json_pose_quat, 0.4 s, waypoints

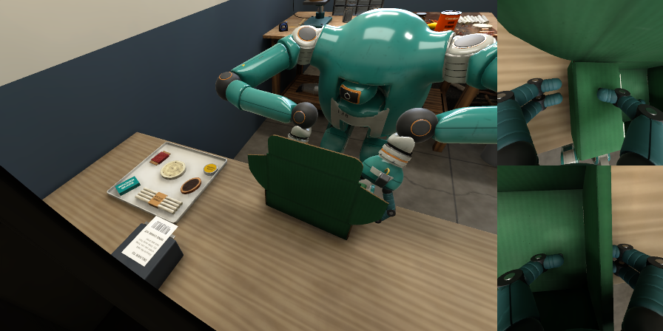R 505 -106 4, 34 -7 -94, -1 -100 7, 45, tips 0 -31 128, 12 32 130, -12 32 130. L 554 105 74, 45 -24 -86, -11 -97 21, 46, tips 0 31 129, 12 -32 131, -12 -32 131. Base. Camera 977 113 576, -59 -44 -67, -54 84 -8
{"right": {"position": [0.505, -0.106, 0.004], "rotation": [0.034, 0.984, 0.001, 0.174], "gripper": 0.045, "thumb": [0.000, -0.031, 0.128], "index": [0.012, 0.032, 0.130], "middle": [-0.012, 0.032, 0.130]}, "left": {"position": [0.554, 0.105, 0.074], "rotation": [0.118, 0.964, -0.026, 0.239], "gripper": 0.046, "thumb": [0.000, 0.031, 0.129], "index": [0.012, -0.032, 0.131], "middle": [-0.012, -0.032, 0.131]}, "base": [0.000, 0.000, 0.000]}

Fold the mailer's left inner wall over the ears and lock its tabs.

{"right": {"position": [0.505, -0.107, -0.003], "rotation": [0.042, 0.984, 0.003, 0.171], "gripper": 0.051, "thumb": [0.000, -0.036, 0.131], "index": [0.012, 0.033, 0.130]}, "left": {"position": [0.569, 0.095, 0.037], "rotation": [0.000, 0.941, 0.005, 0.339], "gripper": 0.049, "thumb": [0.000, 0.034, 0.130]}}
